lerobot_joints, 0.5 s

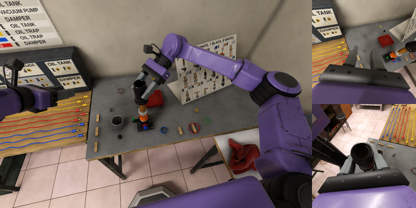R joints 89 40 95 86 115 93 -104, 480 -35 265, -40 72 -57, 88 48 0, 53. L joints 71 84 121 131 63 59 6, 517 229 289, 69 -39 -61, -50 -87 0, 39. Torso joints 764. Base. Camera 123 -16 652, 59 -13 -80, -22 -98 0
{"right_j1.pos": 89.3, "right_j2.pos": 39.6, "right_j3.pos": 94.7, "right_j4.pos": 86.4, "right_j5.pos": 114.7, "right_j6.pos": 92.9, "right_j7.pos": -103.9, "right_grip.pos": 56, "left_j1.pos": 70.8, "left_j2.pos": 83.7, "left_j3.pos": 120.7, "left_j4.pos": 130.8, "left_j5.pos": 62.6, "left_j6.pos": 58.9, "left_j7.pos": 6.4, "left_grip.pos": 41, "t1.pos": 764.3, "forward.pos": 0.0, "left.pos": 0.0, "turn_left.pos": 0.0}

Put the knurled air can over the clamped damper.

{"right_j1.pos": 82.9, "right_j2.pos": 39.5, "right_j3.pos": 92.1, "right_j4.pos": 85.9, "right_j5.pos": 113.6, "right_j6.pos": 88.0, "right_j7.pos": -108.0, "right_grip.pos": 46, "left_j1.pos": 70.8, "left_j2.pos": 83.7, "left_j3.pos": 120.7, "left_j4.pos": 130.9, "left_j5.pos": 62.6, "left_j6.pos": 58.9, "left_j7.pos": 6.4, "left_grip.pos": 41, "t1.pos": 764.4, "forward.pos": 0.0, "left.pos": 0.0, "turn_left.pos": 0.0}
